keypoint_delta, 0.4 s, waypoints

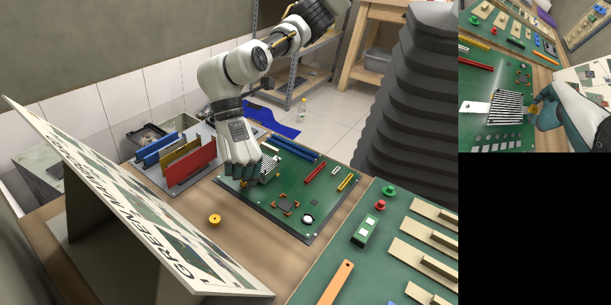R 39 413 425, 0 100 1, 39 1 -92, 6, tips 15 34 124, 16 64 126, 7 45 62, -10 43 56, -22 42 51. Base. Camera 441, 1 62 78, 100 -1 0

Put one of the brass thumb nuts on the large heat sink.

R500499501517501493484500503t502514496i502484495m500500500r500500500l500500500 B500500500
